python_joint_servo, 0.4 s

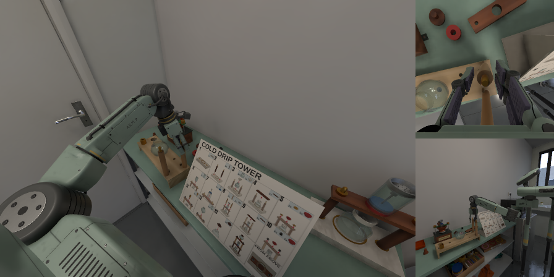R joints -96 100 72 93 -110 -95 -147, 615 352 967, 21 -15 -97, -57 -82 0, 38. Torso joints 599. Base. Camera 235 39 1346, 73 36 -57, 44 -90 0
arm.servo_j([-1.678, 1.738, 1.249, 1.621, -1.914, -1.661, -2.567])
arm.gripper.move(0.038)
torso.move(0.599)
base.move(0.000, 0.000, 0.000)

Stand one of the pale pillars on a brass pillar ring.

arm.servo_j([-1.681, 1.731, 1.252, 1.629, -1.907, -1.656, -2.569])
arm.gripper.move(0.010)
